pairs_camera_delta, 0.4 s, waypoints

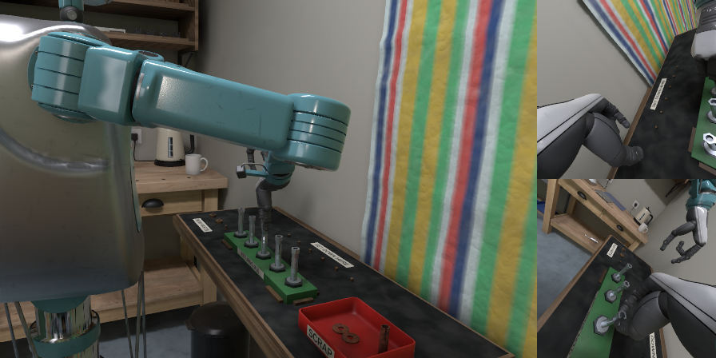R -9 105 959, -3 98 20, -16 -20 97, 4, tips 14 32 124, 16 58 125, 7 44 66. L -14 -28 1163, -4 98 21, -100 -6 8, 25, tips 15 -19 124, 15 -74 126, 6 -44 74. Base. Camera 422, 4 -98 -21

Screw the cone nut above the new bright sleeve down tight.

R: position x=+1 y=+0 z=+0 rotation rx=-1.3 ry=+40.5 rz=+8.9 grip=-4 thumb thumb_x=+3 thumb_y=+10 thumb_z=-3 index index_x=+1 index_y=-9 index_z=-3 middle middle_x=+0 middle_y=+0 middle_z=-3 | L: position x=+0 y=+0 z=+0 grip=-1 thumb thumb_x=+1 thumb_y=+0 thumb_z=+0 index index_x=+0 index_y=+0 index_z=+0 middle middle_x=+0 middle_y=+0 middle_z=+0 | base forward=+0 left=+0 turn_left=+0.0
